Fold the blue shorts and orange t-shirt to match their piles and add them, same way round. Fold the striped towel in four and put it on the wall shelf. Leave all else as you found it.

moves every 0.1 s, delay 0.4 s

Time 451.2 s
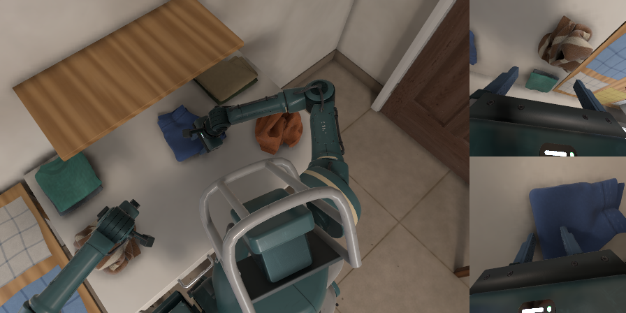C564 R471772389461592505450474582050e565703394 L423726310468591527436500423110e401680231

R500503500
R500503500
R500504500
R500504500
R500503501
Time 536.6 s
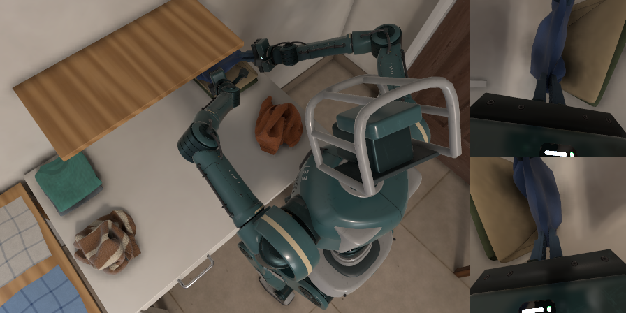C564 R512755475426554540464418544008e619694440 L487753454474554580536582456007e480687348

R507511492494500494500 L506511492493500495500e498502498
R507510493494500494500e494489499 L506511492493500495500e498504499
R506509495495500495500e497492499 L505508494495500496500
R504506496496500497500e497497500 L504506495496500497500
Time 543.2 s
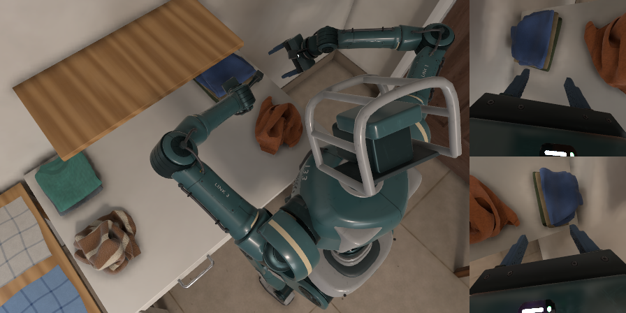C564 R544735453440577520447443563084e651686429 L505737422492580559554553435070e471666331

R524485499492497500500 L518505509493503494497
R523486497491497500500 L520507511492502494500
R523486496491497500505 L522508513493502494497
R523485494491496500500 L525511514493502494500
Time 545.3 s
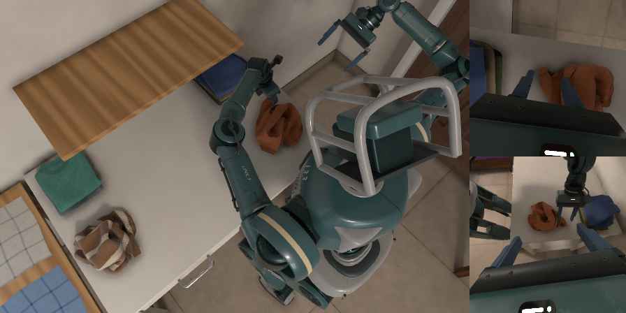C564 R582713440436565460434479573110e670699413 L538762439528594519556500417054e498698359

L498512502
L499513501
R500500499 L500513500
L500512500
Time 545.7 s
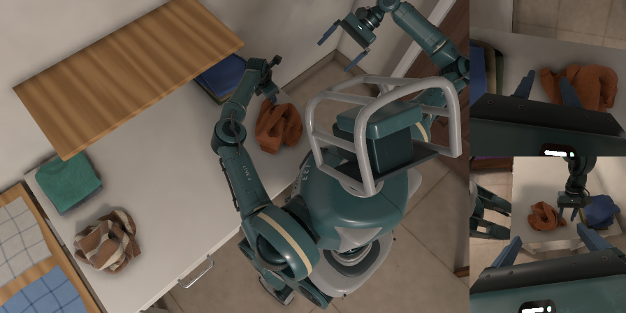C564 R582713440436565460434479573110e670699413 L537765440528594519556500417050e500701359

R500500500 L500510500
L500508500
hold
hold
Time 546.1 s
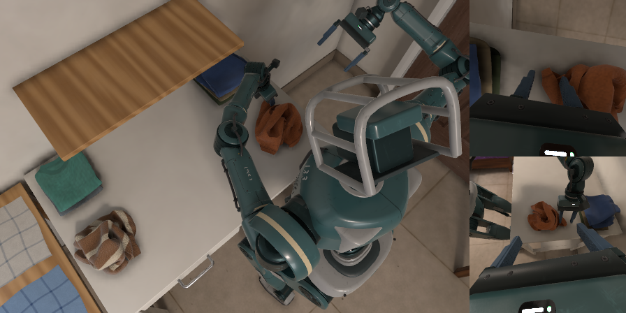C564 R582713439436566460434479573110e670699413 L537770441528594519556500417050e501704359

hold
hold
L500501500
hold
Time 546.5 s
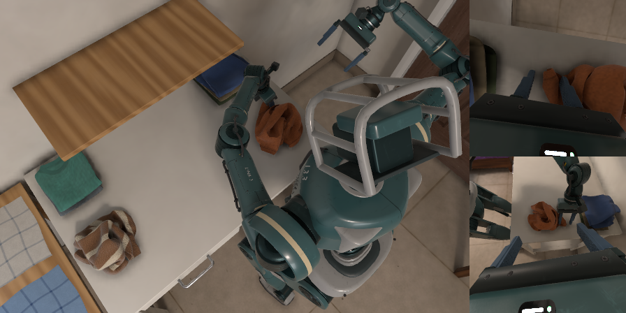C564 R582713439436565460434479573110e670699413 L537773441529594519556500417050e502705359

hold
L500502500
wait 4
L501501500501500500493
hold
hold
hold
L500502500500500500493
hold
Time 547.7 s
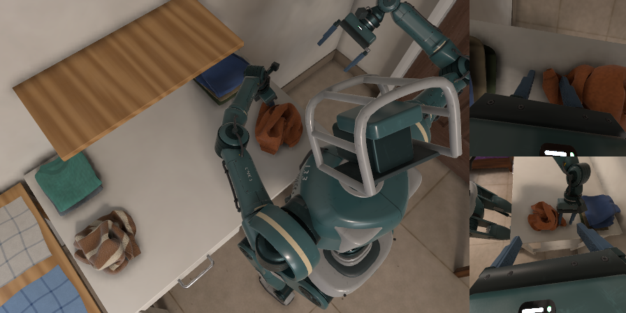C564 R582713439436565460434479573110e670699413 L537773440529594519556500417043e501705359

L500502500500500501497
L499502500500500501490
L499501500
hold
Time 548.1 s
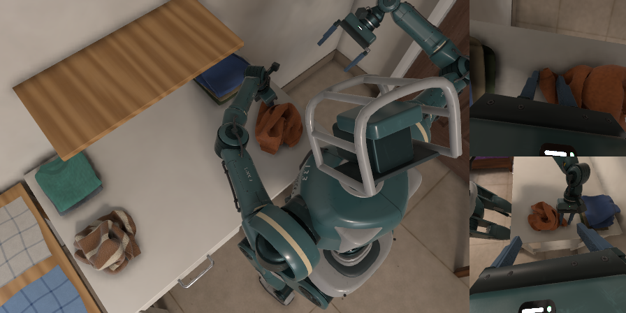C564 R582713439436565460434479573110e670699413 L537773440529594519556500417036e501705359

L500502500500500500494
hold
hold
hold
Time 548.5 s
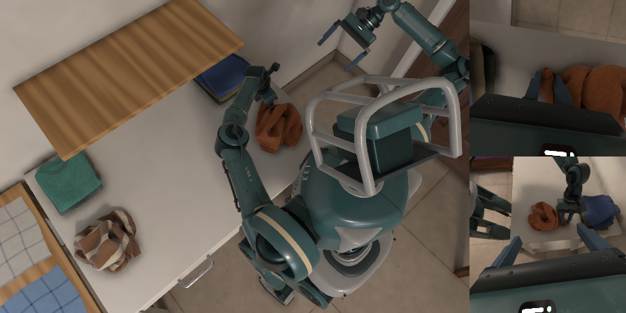C564 R582713439436565460434479573110e670699413 L537773440529594519556500417026e501705359

L500502500501500500493
hold
L499502500500499501500
hold
L500502500500500500493
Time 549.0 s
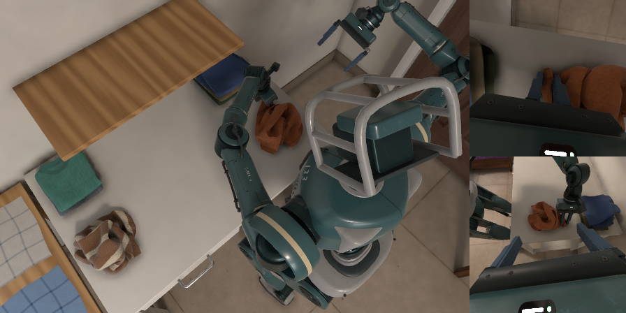C564 R582713439436565460434479573110e670699413 L538773440529594519556500417014e501705359

L500502500500500500493
hold
hold
hold
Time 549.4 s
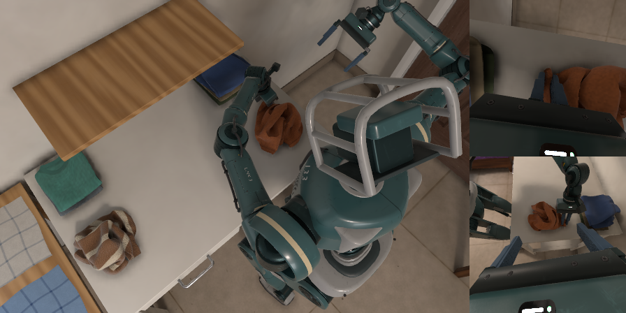C564 R582713439436565460434479573110e670699413 L538773440529594519556500417006e501705359

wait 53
L499495499501500500500
L499487498502501500500
L498477497503501499500
L498469496504500498500
L497466495504500498500
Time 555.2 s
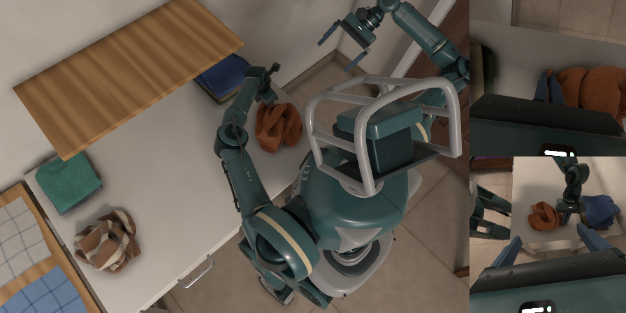C564 R582713439436565460434479573110e670699413 L538772440529594520556500417005e500704359

L497467493503500498500
L498468491503500497500
L497469490504501497500
L497469488504501497500
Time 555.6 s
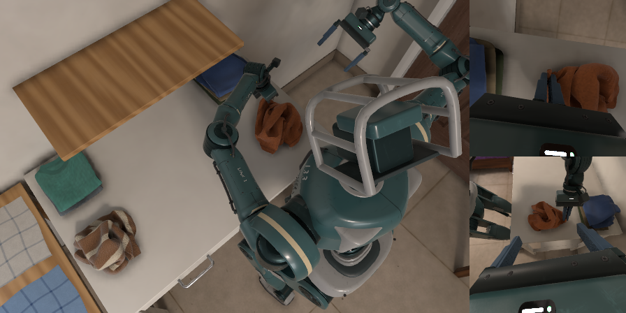C564 R582713439436565460434479573110e670699413 L537760438530592525556504417005e492697356

L497470486503500497500
L498471484503500497500
L497471483504501497500
L497471483504501497500
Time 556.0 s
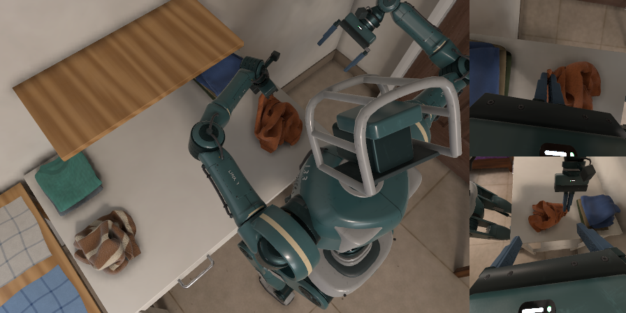C564 R582713439436565460434479573110e670699413 L535746433534589529555506417005e483689350

L496471483503500496500
L496471484503500496500
L495472484504500497500
L495472483504501497500e486487479
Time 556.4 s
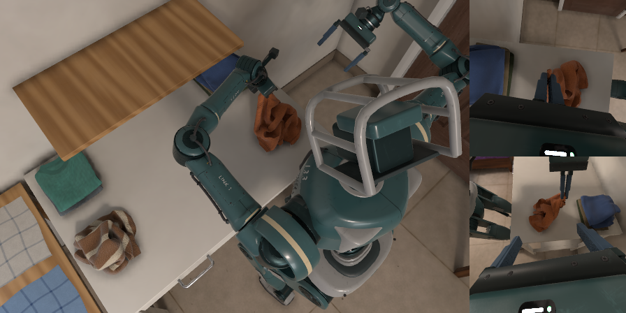C564 R582713439436565460434479573110e670699413 L534733426538586534555509417005e475682343

L494472482504501497500
L493473482504500496500
L493473482504500496500
L493474481504500496500
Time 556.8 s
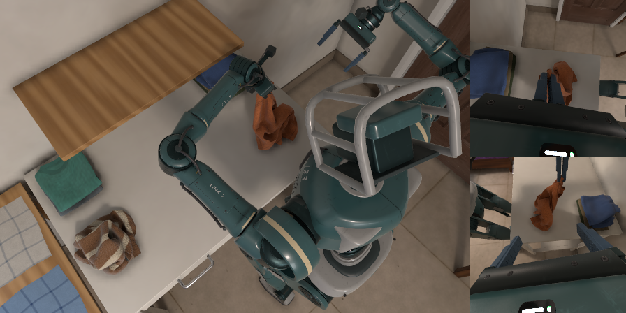C564 R582713439436565460434479573110e670699413 L532721419543582539556510418005e468677334

L493474481504500497500
L492474481504500497500
L492473481504500496500
L492473481504500496500
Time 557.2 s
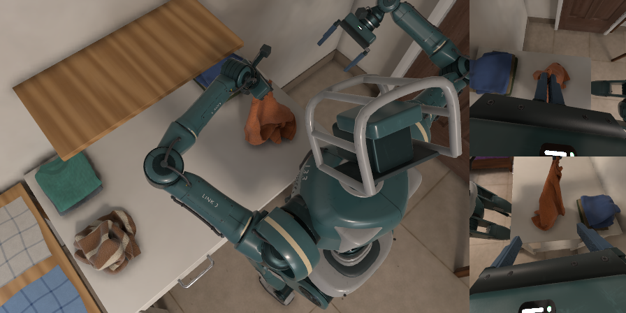C564 R582713439436565460434479573110e670699413 L529709411547576544556513418005e462674324

L491474481504500497500
L491474482504500497500
L491473482504500497500
L492472483504499497500
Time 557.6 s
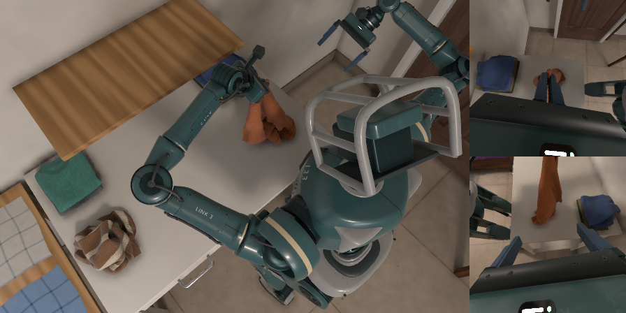C564 R582713439436565460434479573110e670699413 L525697402551571549557515419005e457673313

L492472484504499497500
L491472484503500497500e498495481
L491471485504500497500
L492471485504499498500
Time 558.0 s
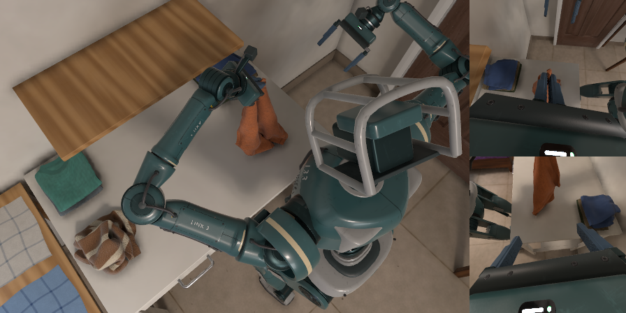C564 R582713439436565460434479573110e670699413 L521685394553565554559517421005e454673304

L492471485504499498500
L492470486504499498500
L491471487504499498500
L491470487504500497500
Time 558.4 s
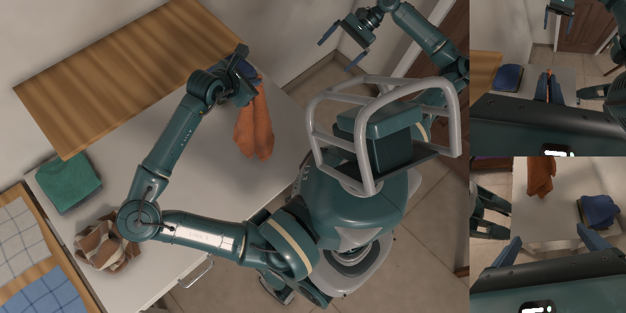C564 R582713439436565460434479573110e670699413 L518673387555560558560520422005e453671296

L491470486504500497500
L491470487504499498500
L492470487504499498500
L492469487504499498500
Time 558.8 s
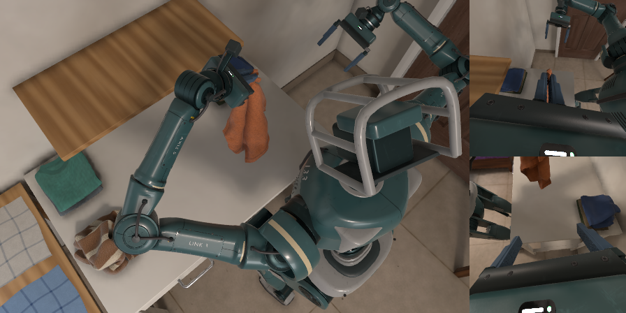C564 R582713439436565460434479573110e670699413 L514660381557554562561522424005e453670290

L491471488504499499500e503492492
L493476491503499499500e503492493
L495483494502499499500
L497491497
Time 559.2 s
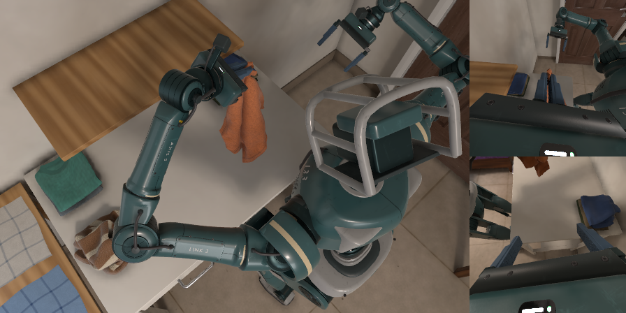C564 R582713439436565460434479573110e670699413 L510647375558549566563524426005e454668287

L499497499
hold
hold
hold
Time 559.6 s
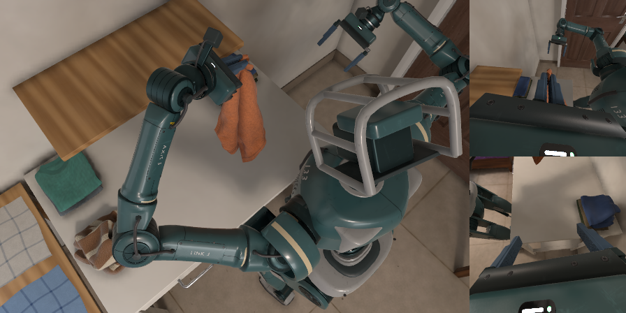C564 R582713439436565460434479573110e670699413 L508639372557546568564526428005e455666285

hold
hold
hold
hold
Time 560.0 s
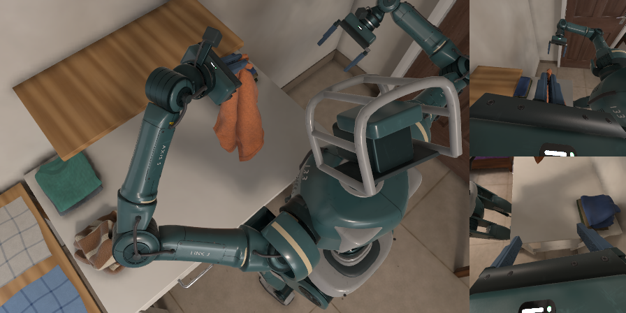C564 R582713439436565460434479573110e670699413 L508639372557546568564526428005e455666285

hold
hold
hold
hold
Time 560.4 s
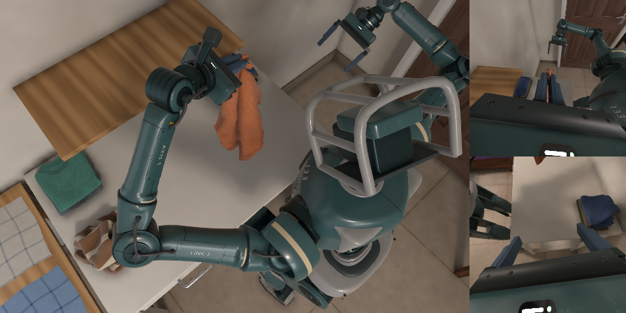C564 R582713439436565460434479573110e670699413 L508639372557546568564526428005e455666285

hold
hold
hold
hold
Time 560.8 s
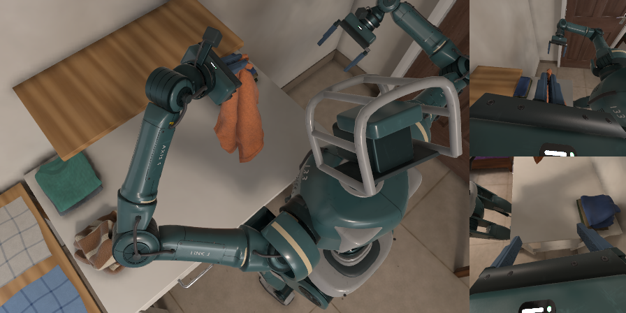C564 R582713439436565460434479573110e670699413 L508639372557546568564526428005e455666285

hold
R492502497499499501497
R483504492497497501500
R473505488495496501493
R467506485493495502489
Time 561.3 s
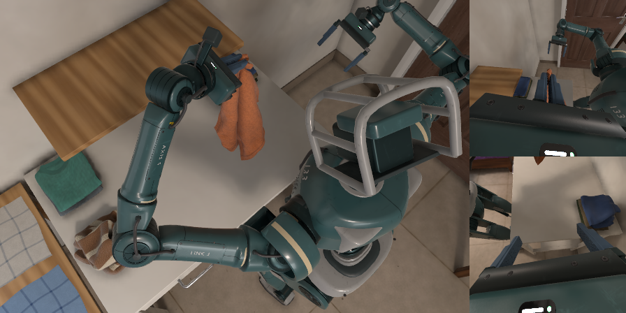C564 R582713439436565460434479573110e670699413 L508639372557546568564526428005e455666285

R465507483492494503500
R465507482493494503496
R465506481494495502500e478484516
R466506480494495502495
